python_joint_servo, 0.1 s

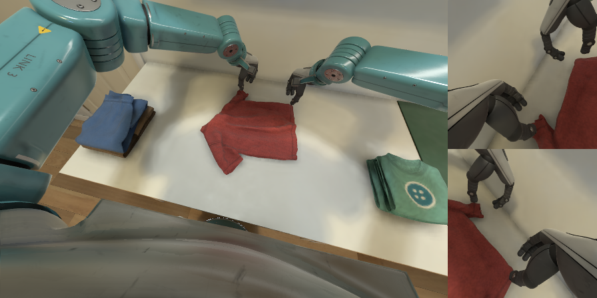R joints 102 33 -101 88 59 -54 56, 648 -141 58, 0 0 -100, 98 21 0, 33, tips 15 23 124, 21 71 125, 4 72 125. L joints 109 12 -115 66 81 -37 40, 686 33 59, 2 -1 -100, -90 43 -3, 40, tips 15 -19 124, 22 -74 125, 4 -74 125. Torso joints 199. Base. Head 12 62. Camera 179 13 452, 46 10 -88, 21 -98 0
right.servo_j([1.788, 0.584, -1.758, 1.541, 1.036, -0.947, 0.971])
right.gripper.move(0.033)
right.move_thumb(0.015, 0.023, 0.124)
right.move_index(0.021, 0.071, 0.125)
right.move_middle(0.004, 0.072, 0.125)
left.servo_j([1.908, 0.216, -2.014, 1.158, 1.412, -0.652, 0.694])
left.gripper.move(0.040)
left.move_thumb(0.015, -0.019, 0.124)
left.move_index(0.022, -0.074, 0.125)
left.move_middle(0.004, -0.074, 0.125)
torso.move(0.199)
base.move(0.000, 0.000, 0.000)
head.move(0.210, 1.082)

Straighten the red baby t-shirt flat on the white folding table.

right.servo_j([1.787, 0.586, -1.758, 1.543, 1.033, -0.947, 0.973])
right.gripper.move(0.034)
right.move_index(0.021, 0.072, 0.126)
left.servo_j([1.908, 0.209, -2.022, 1.157, 1.387, -0.650, 0.729])
left.move_thumb(0.014, -0.019, 0.124)
left.move_index(0.022, -0.075, 0.126)
